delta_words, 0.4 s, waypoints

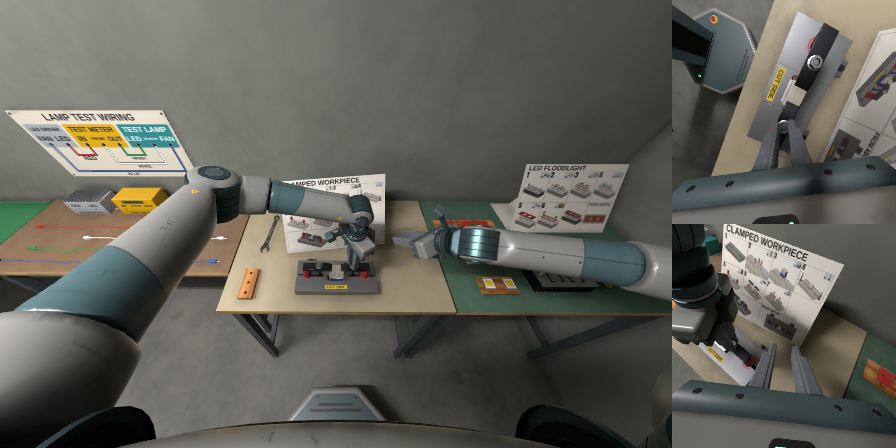R 209 567 444, -36 70 61, 86 0 50, 28. L 59 678 420, 0 100 0, -54 0 84, 16. Base. Head 0 48. Camera 794, 0 75 67, 100 0 0

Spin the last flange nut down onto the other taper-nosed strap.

R right 0 L left 1 tipaway 0 open 15 B500500500 E499500
